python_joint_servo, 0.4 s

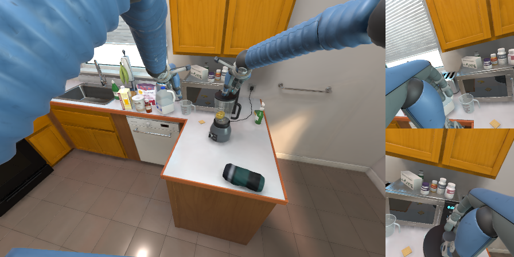R joints 118 9 34 66 -95 -32 102, 999 -150 384, 29 23 -93, 89 -43 17, 30, tips 27 46 198, 37 102 200, 7 103 200, -21 97 193. L joints 132 -24 -15 86 149 -13 -102, 944 142 407, 39 -20 -90, -90 -29 -32, 72, tips 27 -26 198, 37 -124 200, 7 -124 200, -22 -124 194. Torso joints 453. Camera 113 4 773, 78 5 -62, 6 -100 0
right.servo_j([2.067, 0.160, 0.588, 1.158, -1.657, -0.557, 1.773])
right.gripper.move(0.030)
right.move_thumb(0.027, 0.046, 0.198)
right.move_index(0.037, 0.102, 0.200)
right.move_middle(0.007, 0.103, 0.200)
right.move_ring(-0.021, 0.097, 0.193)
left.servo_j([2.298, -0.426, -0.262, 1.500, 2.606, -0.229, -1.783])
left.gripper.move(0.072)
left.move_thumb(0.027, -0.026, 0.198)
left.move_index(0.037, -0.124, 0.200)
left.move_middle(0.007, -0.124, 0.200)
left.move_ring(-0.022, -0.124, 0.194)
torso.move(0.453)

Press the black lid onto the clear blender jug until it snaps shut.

right.servo_j([2.063, 0.157, 0.583, 1.158, -1.662, -0.553, 1.782])
right.gripper.move(0.016)
right.move_thumb(0.029, 0.072, 0.190)
right.move_index(0.036, 0.086, 0.195)
right.move_middle(0.008, 0.091, 0.195)
right.move_ring(-0.022, 0.098, 0.193)
left.servo_j([2.298, -0.425, -0.261, 1.499, 2.605, -0.228, -1.783])
left.move_middle(0.007, -0.123, 0.200)
